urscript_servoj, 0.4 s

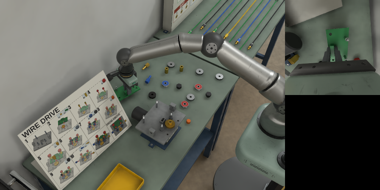R joints -6 60 30 57 -28 69 -39, 687 223 51, 0 0 -100, 95 -32 0, 12. Torso joints 481. Base. Camera 43 991 1249, 37 -51 -78, -82 -58 -1
servoj([-0.0969, 1.0512, 0.5225, 0.9916, -0.4816, 1.2049, -0.6879])
rq_move(226)
set_torso([0.481])
set_base([0.000, 0.000, 0.0000])

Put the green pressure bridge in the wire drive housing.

servoj([-0.1302, 0.8813, 0.4730, 1.0910, -0.3804, 1.2505, -0.1639])
rq_move(254)
